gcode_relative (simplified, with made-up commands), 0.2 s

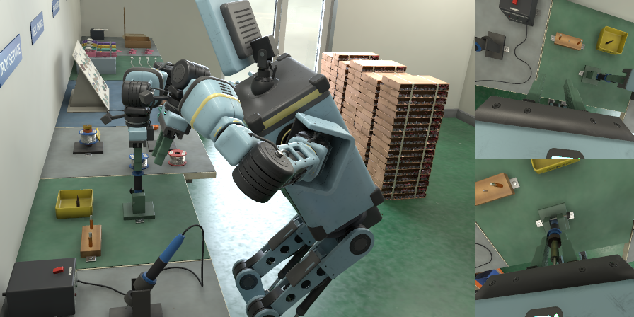R 507 44 155, 0 -1 -100, -2 -100 1, 24. L 467 255 264, 36 0 -93, 1 -100 0, 38. Base. Camera 567 1409 728, -23 -90 -37, -97 23 6

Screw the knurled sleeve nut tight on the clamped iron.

T1 G91 G1 X0.1 Y0.0 Z0.0 A-0.1 B0.3 C-23.9 S0.4
